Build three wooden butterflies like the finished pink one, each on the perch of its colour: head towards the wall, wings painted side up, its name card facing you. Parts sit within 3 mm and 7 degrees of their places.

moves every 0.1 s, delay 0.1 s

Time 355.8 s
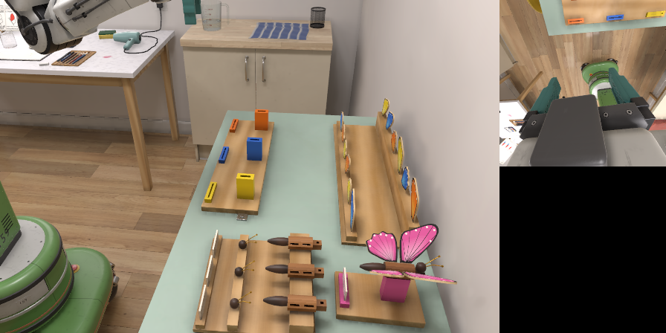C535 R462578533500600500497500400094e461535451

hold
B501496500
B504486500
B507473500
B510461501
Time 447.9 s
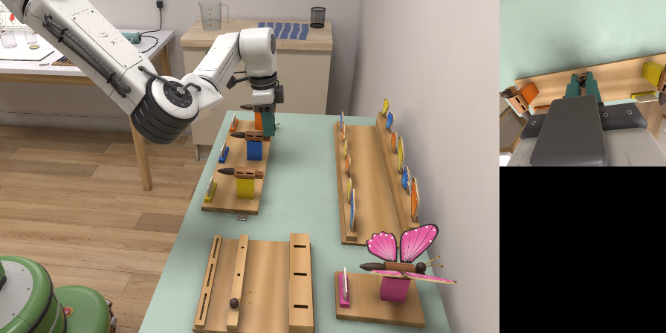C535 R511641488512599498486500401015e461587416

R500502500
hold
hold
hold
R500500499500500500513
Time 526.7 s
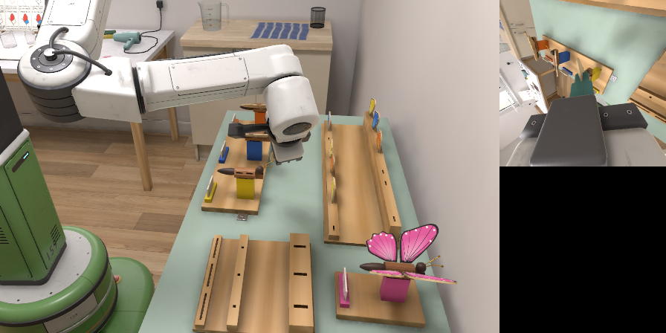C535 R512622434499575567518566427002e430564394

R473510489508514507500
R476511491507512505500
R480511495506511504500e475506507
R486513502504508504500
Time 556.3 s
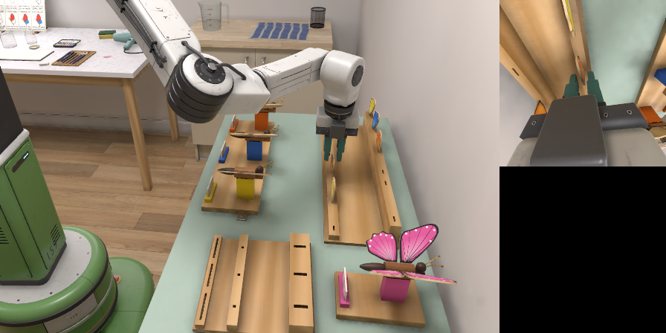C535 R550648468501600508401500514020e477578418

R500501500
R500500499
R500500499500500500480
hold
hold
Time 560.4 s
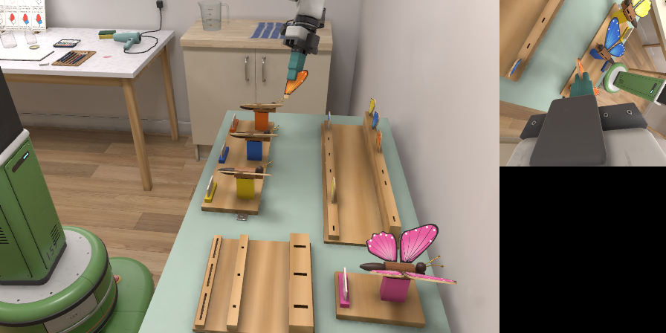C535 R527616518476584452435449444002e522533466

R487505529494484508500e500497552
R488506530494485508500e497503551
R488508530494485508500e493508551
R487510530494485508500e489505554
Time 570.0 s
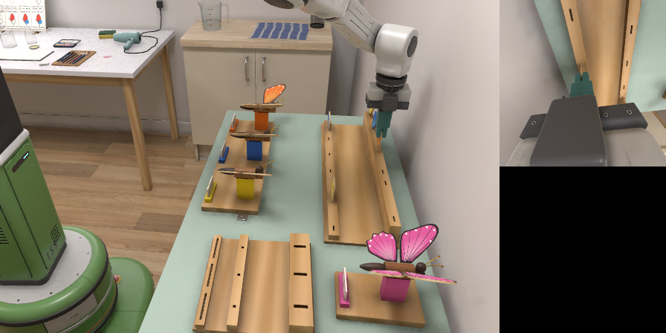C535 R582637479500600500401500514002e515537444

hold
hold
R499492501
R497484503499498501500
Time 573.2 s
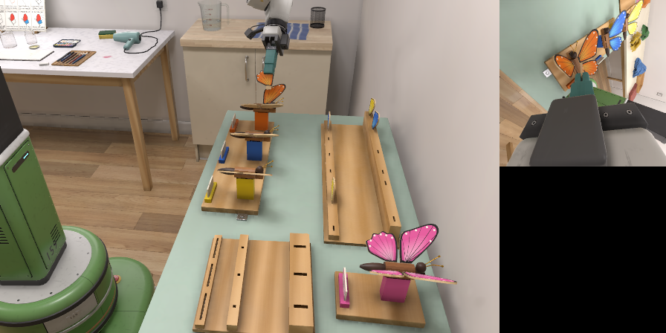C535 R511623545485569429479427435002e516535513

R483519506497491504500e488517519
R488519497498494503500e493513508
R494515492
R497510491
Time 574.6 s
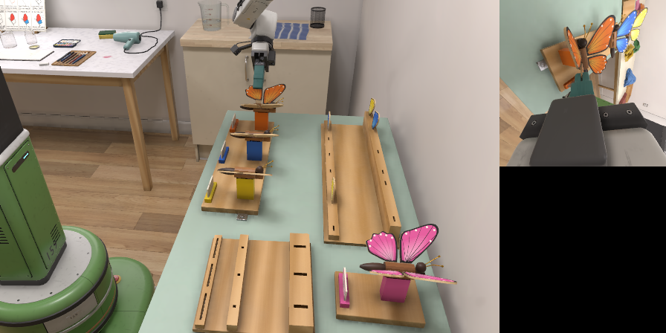C535 R504634544489564424491423436002e511544519

R500504496499500500500
R500503497497500501500
R500503499495501501500
R500502499496500501500
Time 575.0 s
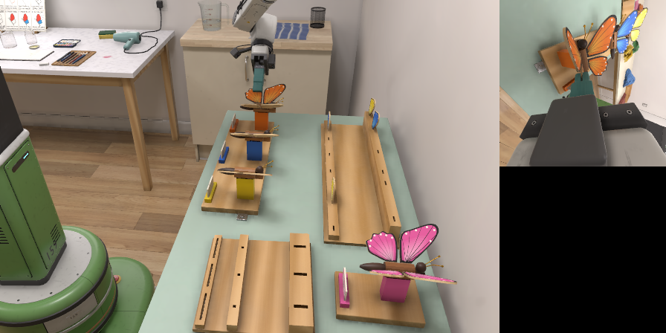C535 R504636542489563423491422438002e511546519

hold
hold
hold
hold
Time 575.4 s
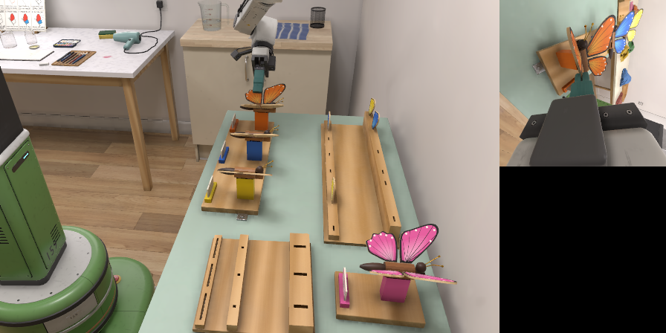C535 R504636542488560421492420441002e510548521

R500500500500500500513
hold
hold
hold
hold
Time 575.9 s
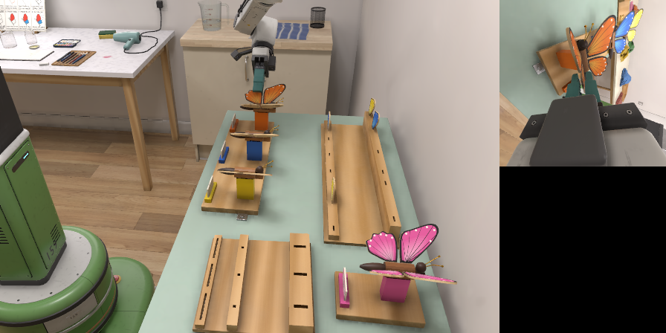C535 R504636542488560421492420441015e510548521

hold
R500497503
R501492509
R503486515500501499505
R507482517501503498500
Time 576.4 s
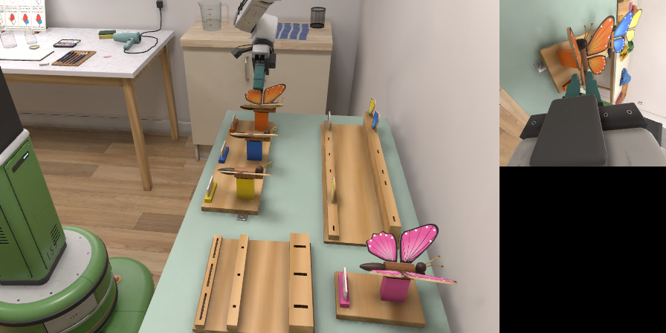C535 R505634544488560421492420441015e510547522

R510482512502505497500
R512486503503506497500
R512491497503507497500e508489489
R512493494503507497500e508488490
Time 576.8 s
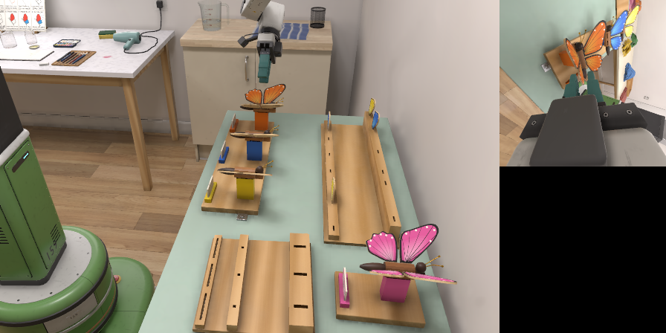C535 R509628548485563424484423439020e510543522

R514492491504508496500
R520490488505511494500
R525489485506514493500
R527489484507515492500
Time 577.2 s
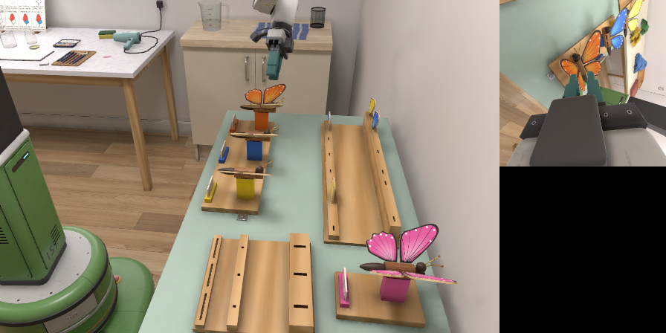C535 R517624544479569431469428438020e515537515

R527489483508516492500
R528490483508516492500
R529492483507516492500e508483469
R529493483507515491500
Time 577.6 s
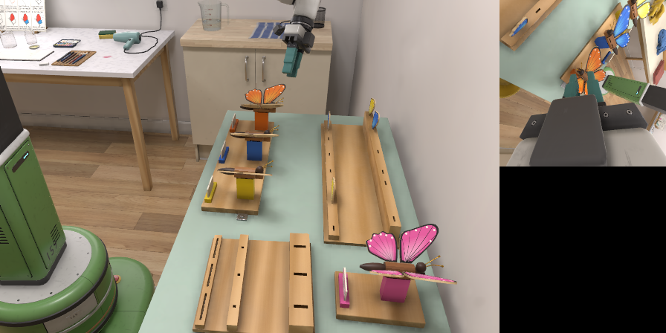C535 R529620536473579445446440440020e520531500

R529494483507515491500
R529495483507516492500
R530496484507516492500
R530497484508516492500
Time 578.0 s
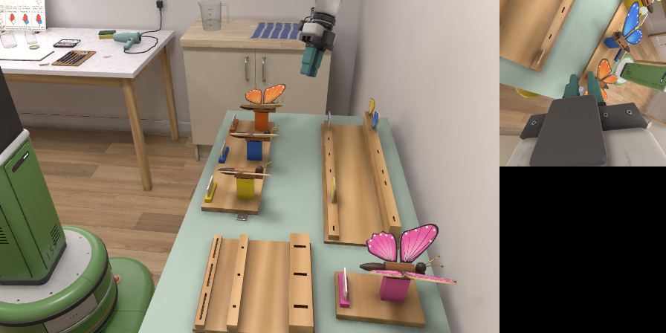C535 R542617529473587460426454450020e522526486

R530498484508516492500
R530499484507515491500e500495476
R530501484507515491500e499494478
R530502483508516492500
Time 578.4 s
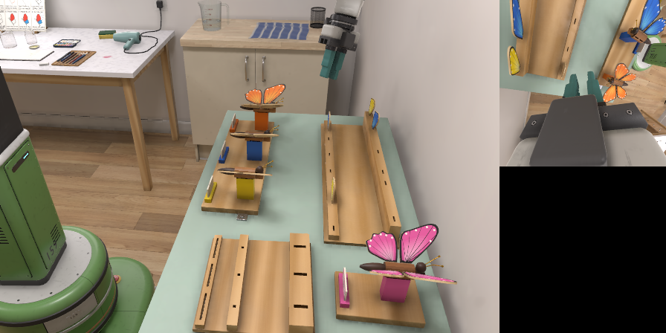C535 R555617522477594476411469465020e523524475

R531502483508516492500
R531504484507516492500
R530505484507515491500
R529506484507514492500
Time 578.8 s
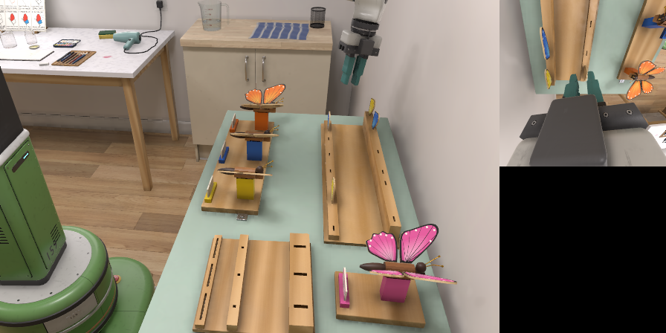C535 R568618514485598491402484485020e522525465

R525506486506513493500e498503487
R521505490505511494500
R516504491504508495500
R512504493503506496500
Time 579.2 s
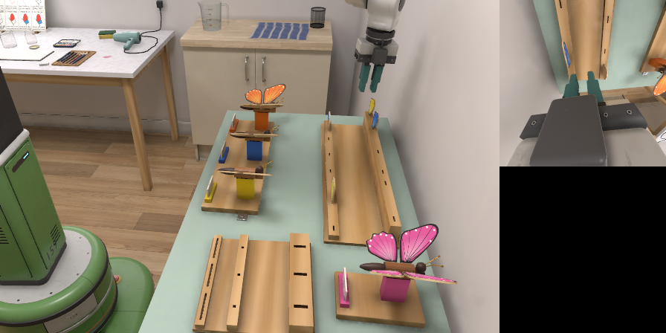C535 R578621509494600502400494502020e521527459

R512507494503506497500
R514513494503507496500
R512516494503506497500
R506515497502503498500
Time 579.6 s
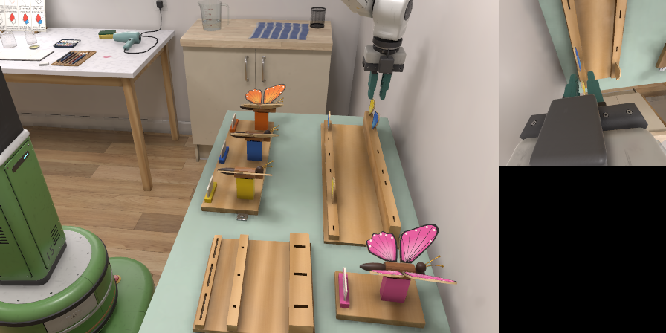C535 R584625506499600506401499512020e520530457

R503510500
R500505500
R500501500
hold
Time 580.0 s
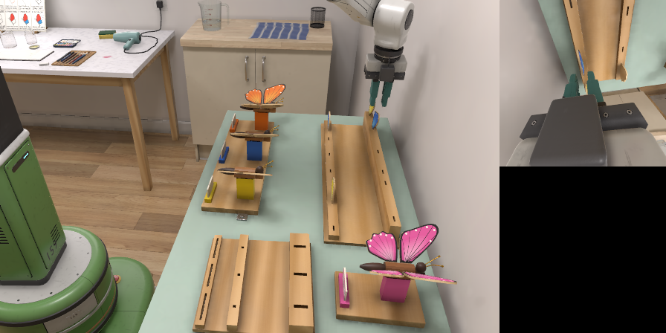C535 R585629505501600508401500513020e520534457

hold
R500505501
R500512502
R500519503
R500521502499500500500e501513512
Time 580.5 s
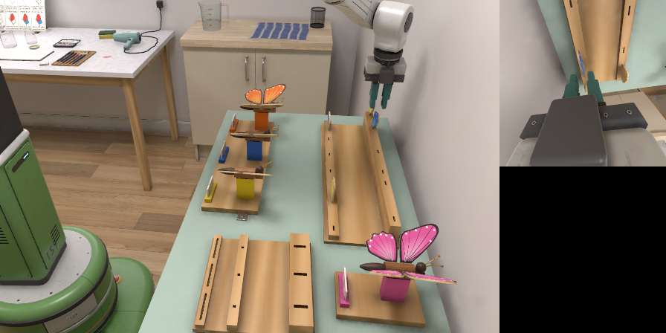C535 R585632506501600508401500513020e520536458

R500517502e501509511
R499512501
hold
R500501500
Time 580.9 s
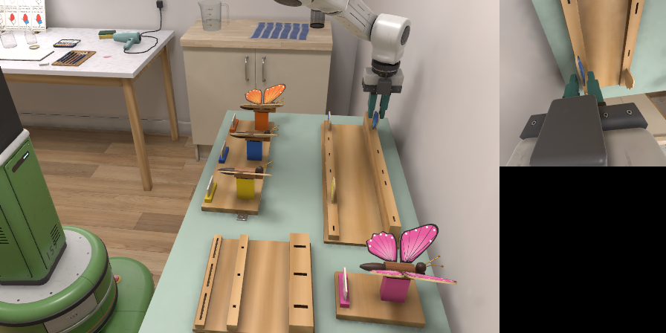C535 R585639507500600507401500513020e520541462

hold
R500500500500500500480
hold
hold
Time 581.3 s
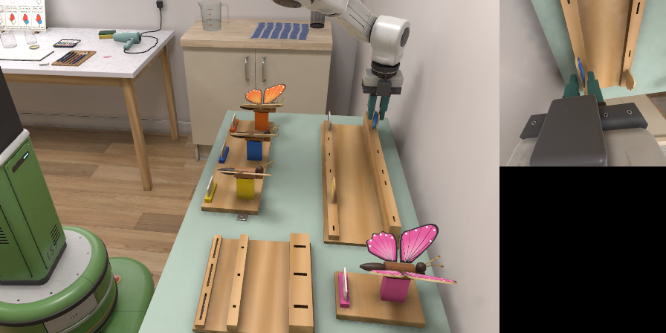C535 R585640507501600507401500513020e520541462

hold
hold
hold
R500498501498500500500
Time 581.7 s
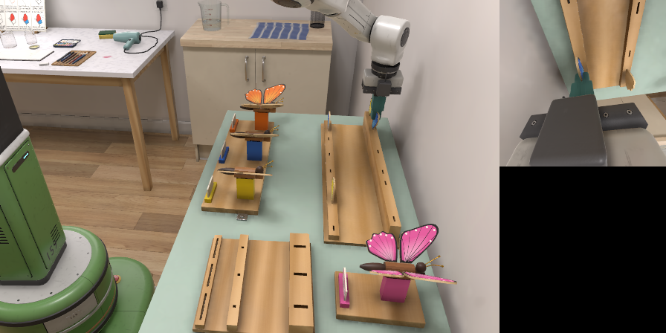C535 R585640507501600507401500513002e520541462

R500497503494500501500
R500492503494500501500
R500485502497500500500
R500484500
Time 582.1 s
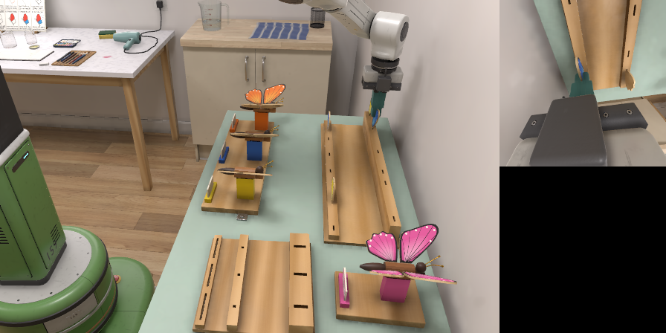C535 R585637508500600500401500513002e521540466

R499492499
R499498500
hold
hold
R499492500
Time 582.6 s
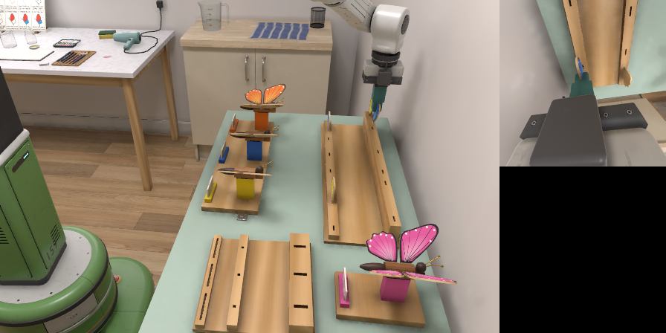C535 R585634507500600500401500513002e521538465

R496483500499498501500
R489479500497494503500e501481497
R481481500496491505500
R475483500495487507500
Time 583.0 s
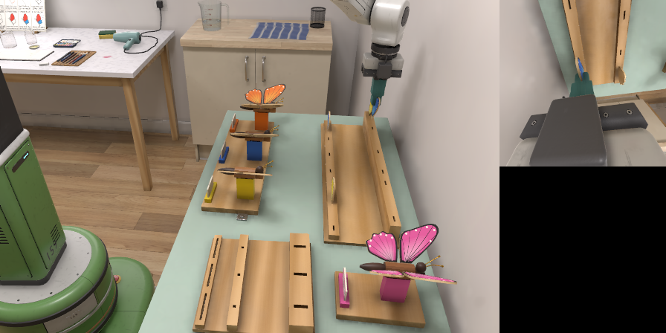C535 R583629508498600498400498509002e521533463

R471486500494485509500
R469489500493484509500
R469490500493484509500
R469492500493484509500
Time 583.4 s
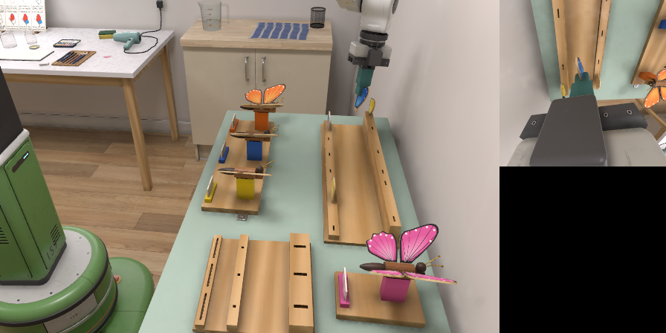C535 R571623508488599488402487489002e521527462

R469493500493484509500
R469494500493484509500e501489509
R470495500494484508500e501487510
R470496500494484508500
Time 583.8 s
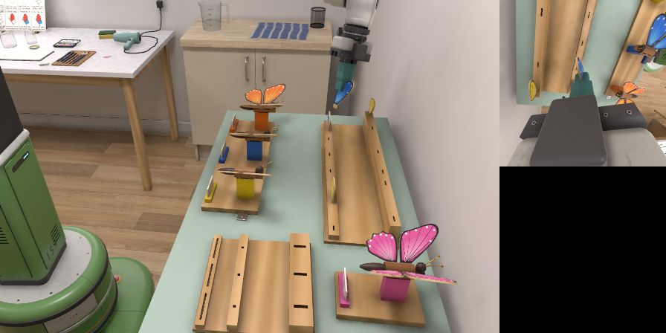C535 R558619508480595475410472468002e521523464

R470498499493484509500
R471497499493484509500
R470500500493484509500
R471501500493484508500
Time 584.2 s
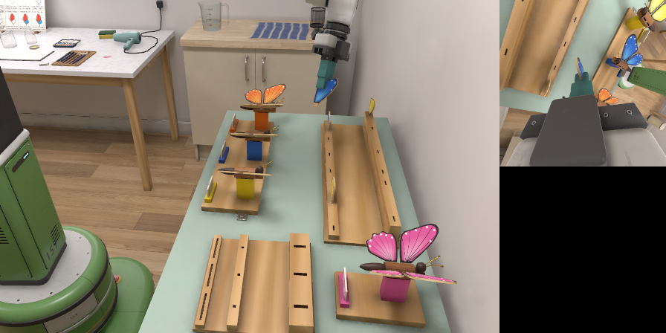C535 R545618508476589460424458450002e522521468

R471502500493485508500e501499515
R471504500494485509500
R471505499494484509500
R471506499493484508500
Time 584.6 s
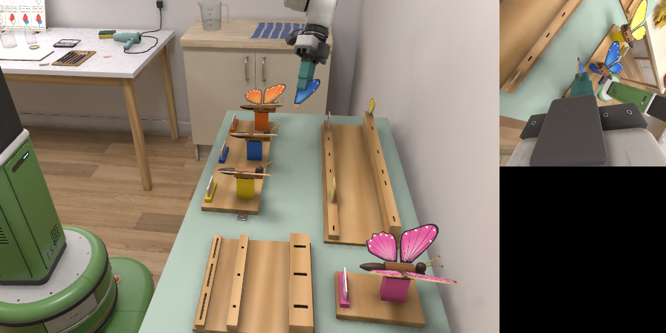C535 R532619508477581447444444439002e522521473

R472507500493484508500
R472509501493484509500
R472510500493484509500e500510521
R474510499494486508500
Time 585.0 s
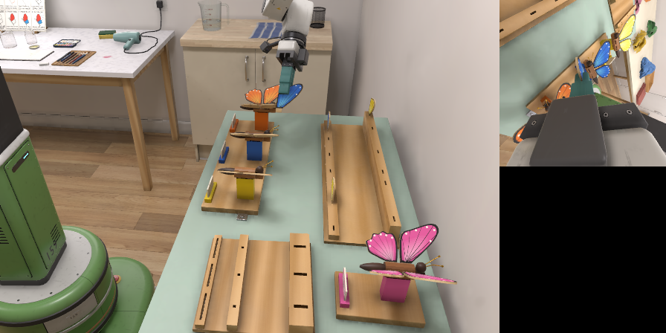C535 R520623508481572434468432435002e523526481

R477511498495487507500
R482514493496490505500
R486517487497493503500
R492514486
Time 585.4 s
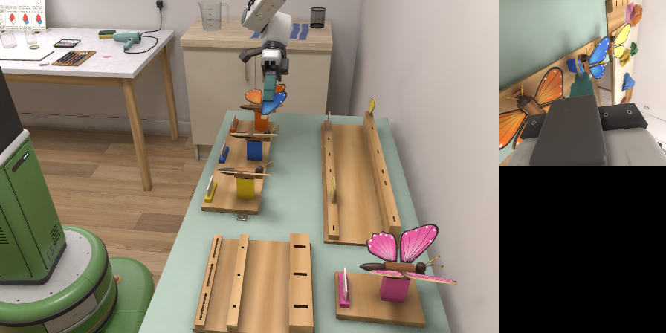C535 R510628507488565425488424436002e522531487

R496510489500499501500
R499505494
hold
hold
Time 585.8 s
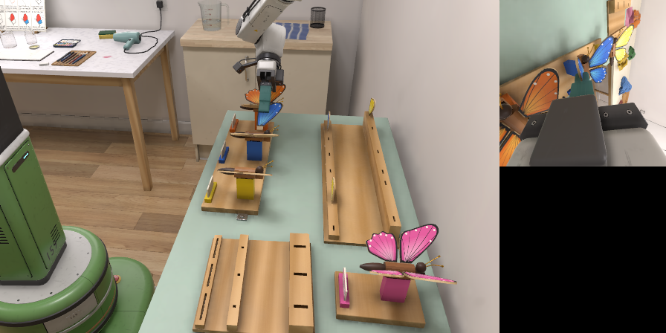C535 R508633502489564424491423436002e522535486

hold
R499500499
R499502498
R499503496
R499504496
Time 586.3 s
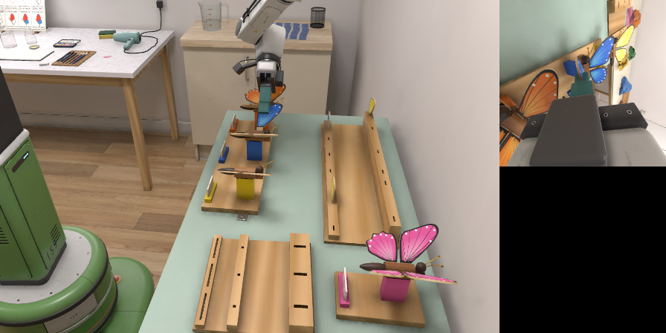C535 R508633501489564424491423436002e522535485

R499503496
R500503496
R499503497499499499500
R499503498498499499500
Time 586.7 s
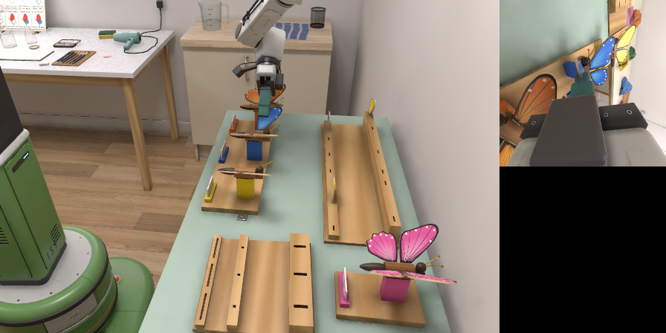C535 R508635500489564424491423437002e522536484

R499501499498499499500
hold
hold
hold
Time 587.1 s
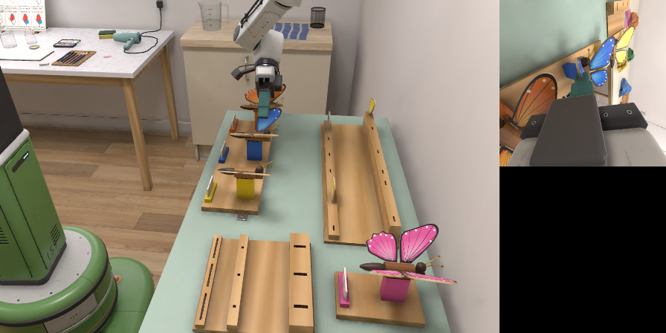C535 R507636499491563422491422438002e522537485

R500500500500500500513
hold
hold
hold
hold
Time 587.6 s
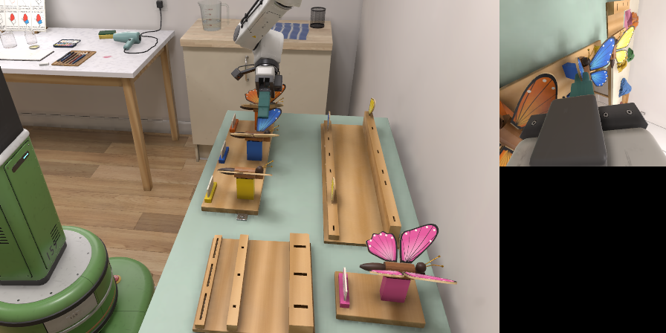C535 R507636499491562422491422438002e522537485

hold
R500497503
R500492509e500493507
R502486516500501500505e500489510
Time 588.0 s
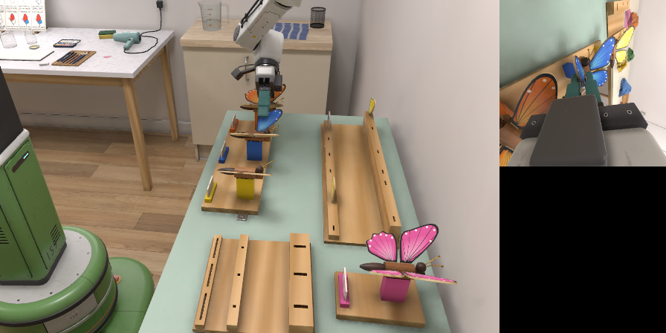C535 R507635500491563422491422438015e522537486

R504480524501502499500e499488514
R506478523501503498500
R508481516502505497500
R508487508503507496500
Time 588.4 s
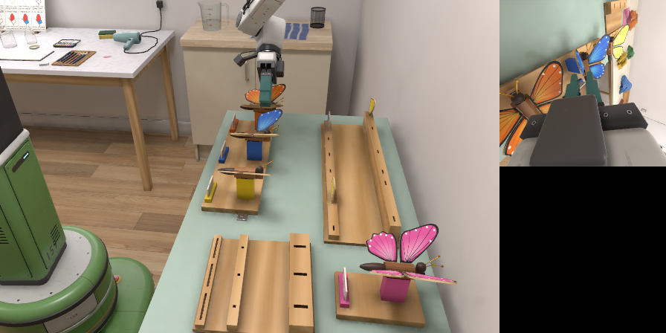C535 R509627508490563423488423438020e522532491

R507490504503507496500
R508491504503507496500
R511490505504510495500
R514488505505513493500
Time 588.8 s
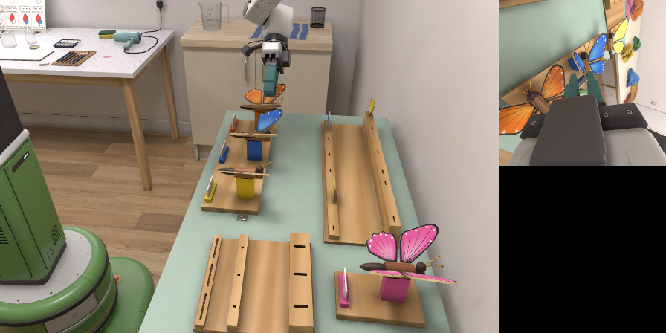C535 R513623511486567427477427436020e522527488

R516487506505515491500
R517489506505515491500
R517491507506515492500e500488489
R517492507506515492500e500489490
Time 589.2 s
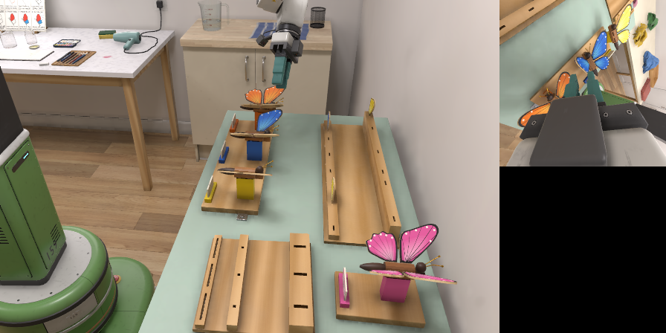C535 R519618514481575436455435438020e523523483

R517494508506515491500e499490489
R518497507506516491500
R517499506506516491500
R518500507506515491500
